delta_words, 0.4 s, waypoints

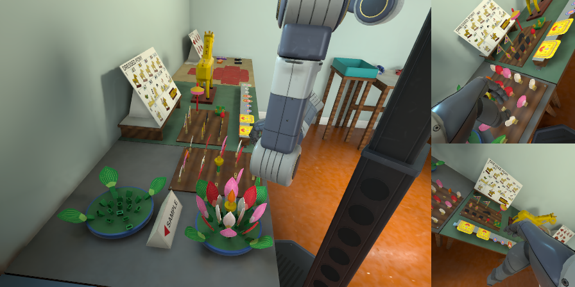R 386 204 1110, 0 100 0, -95 0 33, 96, tips 15 -12 123, 21 106 124, 4 106 125, -13 107 122, -28 104 102. L 196 471 760, -4 100 2, 84 5 -54, 19, tips 15 -30 124, 24 -64 126, 6 -63 125, -10 -41 66, -21 -39 60. Base. Camera 604, 3 53 85, 100 -5 0

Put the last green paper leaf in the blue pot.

R right 0t500500500 L left 11 down 28 near 102 tipaway 4 ccw 26 tipleft 10 open 1t500500500r500500499l500500500 B500500500
